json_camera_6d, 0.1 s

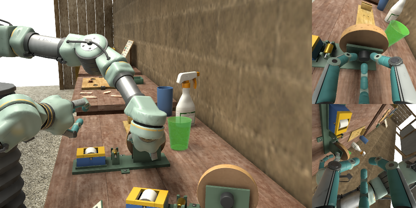R -209 25 856, 27 -1 96, -12 -99 2, 27, tips 0 -21 146, 19 11 147, -19 11 146. L -23 124 977, -2 34 94, 65 -71 27, 27, tips 0 26 147, 21 -14 147, -13 -6 143. Base. Camera 420, 0 -97 -23
{"right": {"position": [-0.209, 0.025, 0.856], "rotation": [-0.955, 0.126, 0.268, -0.124, -0.992, 0.023], "gripper": 0.027, "thumb": [0.000, -0.021, 0.146], "index": [0.019, 0.011, 0.147], "middle": [-0.019, 0.011, 0.146]}, "left": {"position": [-0.023, 0.124, 0.977], "rotation": [-0.758, -0.618, 0.209, 0.652, -0.708, 0.270], "gripper": 0.027, "thumb": [0.000, 0.026, 0.147], "index": [0.021, -0.014, 0.147], "middle": [-0.013, -0.006, 0.143]}, "base": [0.000, 0.000, 0.000]}

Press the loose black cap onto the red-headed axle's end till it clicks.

{"right": {"position": [-0.209, 0.025, 0.856], "rotation": [-0.955, 0.126, 0.268, -0.125, -0.992, 0.022], "gripper": 0.027, "thumb": [0.000, -0.022, 0.146], "index": [0.019, 0.011, 0.147], "middle": [-0.019, 0.011, 0.146]}, "left": {"position": [-0.022, 0.123, 0.974], "rotation": [-0.758, -0.617, 0.209, 0.652, -0.709, 0.270], "gripper": 0.065, "thumb": [0.000, 0.042, 0.147], "index": [0.036, -0.021, 0.147], "middle": [-0.034, -0.020, 0.147]}, "base": [0.000, 0.000, 0.000]}
